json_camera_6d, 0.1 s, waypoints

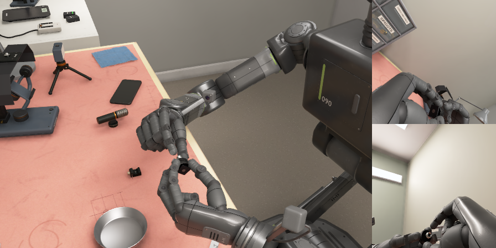R -14 52 612, 28 68 -68, -46 -53 -71, 13, tips 15 27 124, 16 67 126, 6 44 74, -10 40 66, -21 39 60. L -5 73 584, -31 -70 65, 95 -18 26, 14, tips 15 -31 124, 24 -58 125, 8 -62 125, -10 -43 56, -22 -42 51. Camera 616, 0 -81 -58
{"right": {"position": [-0.014, 0.052, 0.612], "rotation": [0.841, -0.513, -0.170, -0.464, -0.526, -0.712], "gripper": 0.013, "thumb": [0.015, 0.027, 0.124], "index": [0.016, 0.067, 0.126], "middle": [0.006, 0.044, 0.074], "ring": [-0.010, 0.040, 0.066], "little": [-0.021, 0.039, 0.060]}, "left": {"position": [-0.005, 0.073, 0.584], "rotation": [0.067, -0.693, -0.718, 0.950, -0.176, 0.258], "gripper": 0.014, "thumb": [0.015, -0.031, 0.124], "index": [0.024, -0.058, 0.125], "middle": [0.008, -0.062, 0.125], "ring": [-0.010, -0.043, 0.056], "little": [-0.022, -0.042, 0.051]}}

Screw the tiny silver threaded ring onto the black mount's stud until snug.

{"right": {"position": [-0.014, 0.053, 0.610], "rotation": [0.842, -0.513, -0.170, -0.464, -0.526, -0.712], "gripper": 0.008, "thumb": [0.015, 0.031, 0.124], "index": [0.015, 0.063, 0.125], "middle": [0.006, 0.044, 0.074], "ring": [-0.010, 0.040, 0.066], "little": [-0.021, 0.039, 0.059]}, "left": {"position": [-0.004, 0.073, 0.585], "rotation": [0.067, -0.693, -0.718, 0.950, -0.176, 0.258], "gripper": 0.000, "thumb": [0.018, -0.055, 0.115], "index": [0.021, -0.048, 0.122], "middle": [0.006, -0.048, 0.118], "ring": [-0.011, -0.042, 0.056], "little": [-0.022, -0.042, 0.051]}}
